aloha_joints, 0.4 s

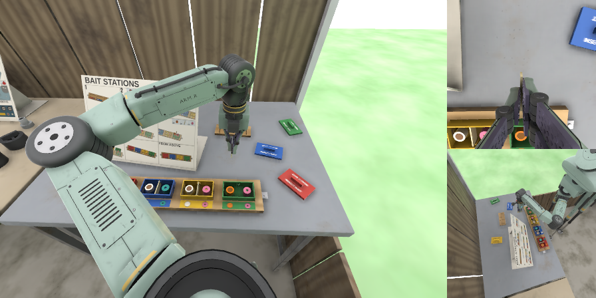R joints -43 101 76 114 -105 -98 120, 644 -116 105, 2 0 -100, -23 -97 0, 2. Torso joints 612. Base. Camera 235 -14 523, 69 -12 -72, -17 -98 0
[-0.753, 1.771, 1.322, 1.988, -1.840, -1.706, 2.096, 0.02, 0.612, 0.000, 0.000, 0.000]

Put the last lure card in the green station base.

[-0.854, 1.774, 1.246, 2.305, -1.941, -1.670, 1.848, 0.00, 0.612, 0.000, 0.000, 0.000]
